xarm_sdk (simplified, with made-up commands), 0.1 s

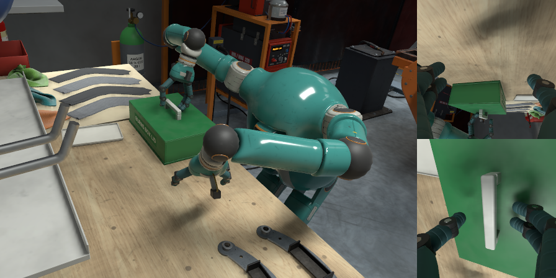R 399 -242 128, 35 -1 -94, -93 11 -35, 60, tips 0 -37 146, 12 42 148, -12 40 147. L 561 142 109, -23 -52 -82, 92 -40 0, 110, tips 0 64 146, 12 -62 147, -12 -63 147. Base. Camera 1016 697 654, -56 -66 -51, -79 61 7
right.set_servo_cartesian([399.2, -241.5, 128.3, -159.5, 1.6, -96.1])
right.set_gripper_position(407)
right.move_thumb(0.0, -36.6, 145.5)
right.move_index(11.5, 42.1, 147.8)
right.move_middle(-11.5, 39.8, 147.2)
left.set_servo_cartesian([560.7, 142.4, 108.6, -179.8, 34.8, 66.4])
left.set_gripper_position(740)
left.move_thumb(0.0, 64.5, 145.7)
left.move_index(11.5, -62.3, 147.0)
left.move_middle(-11.5, -62.6, 146.9)
base.move(0.0, 0.0, 0.0)

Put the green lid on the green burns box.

right.set_servo_cartesian([400.2, -241.3, 147.1, -159.3, 1.6, -96.1])
right.set_gripper_position(410)
right.move_thumb(0.0, -39.6, 145.5)
right.move_index(11.5, 39.5, 146.7)
right.move_middle(-11.5, 38.8, 146.7)
left.set_servo_cartesian([560.5, 142.5, 108.2, -179.8, 34.8, 66.4])
left.set_gripper_position(741)
left.move_thumb(0.0, 64.4, 145.8)
left.move_index(11.5, -62.2, 146.9)
left.move_middle(-11.5, -62.8, 146.9)
